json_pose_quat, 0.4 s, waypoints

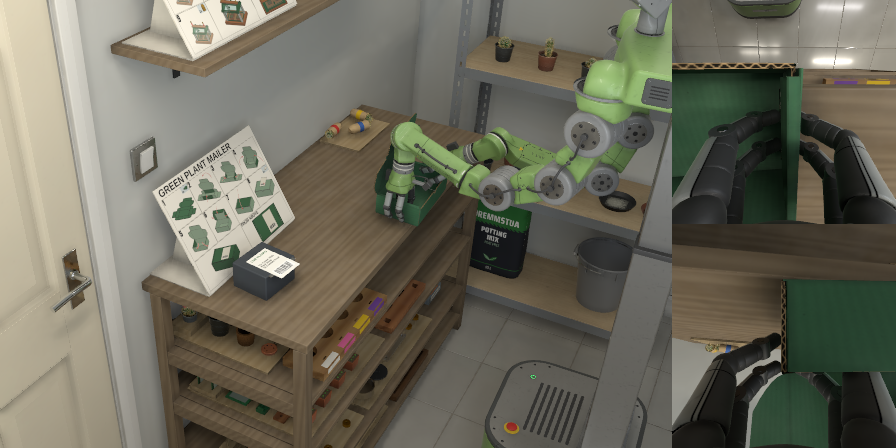R 575 -119 66, 81 -4 -59, -1 100 -9, 21, tips 19 -9 145, 18 28 145, -18 18 145, -18 -10 146. L 585 87 19, 2 1 -100, 6 100 2, 8, tips 19 12 146, 18 -11 144, -18 -9 144, -18 13 145. Base. Camera -120 1999 1306, 36 -76 -55, -90 -44 2
{"right": {"position": [0.575, -0.119, 0.066], "rotation": [0.453, -0.027, 0.890, -0.037], "gripper": 0.021, "thumb": [0.019, -0.009, 0.145], "index": [0.018, 0.028, 0.145], "middle": [-0.018, 0.018, 0.145], "ring": [-0.018, -0.010, 0.146]}, "left": {"position": [0.585, 0.087, 0.019], "rotation": [0.012, 0.028, 1.000, 0.007], "gripper": 0.008, "thumb": [0.019, 0.012, 0.146], "index": [0.018, -0.011, 0.144], "middle": [-0.018, -0.009, 0.144], "ring": [-0.018, 0.013, 0.145]}, "base": [0.000, 0.000, 0.000]}

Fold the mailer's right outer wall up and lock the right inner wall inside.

{"right": {"position": [0.576, -0.117, 0.064], "rotation": [0.458, -0.031, 0.888, -0.040], "gripper": 0.023, "thumb": [0.018, -0.011, 0.146], "index": [0.018, 0.029, 0.146], "middle": [-0.018, 0.014, 0.146], "ring": [-0.018, -0.009, 0.147]}, "left": {"position": [0.585, 0.087, 0.017], "rotation": [0.005, 0.029, 1.000, 0.009], "gripper": 0.006, "thumb": [0.019, 0.010, 0.145], "middle": [-0.018, -0.008, 0.144], "ring": [-0.018, 0.007, 0.143]}}
